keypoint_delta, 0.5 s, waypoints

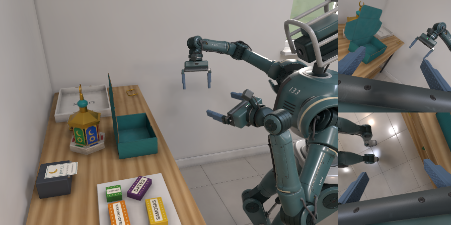R 135 500 1260, 5 92 -39, -100 3 -6, 110. L 181 400 846, -60 12 79, 75 -28 60, 110. Base. Camera 754, 0 45 89, 100 0 0

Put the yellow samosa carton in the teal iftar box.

R494475533490518536489512553 L500500500
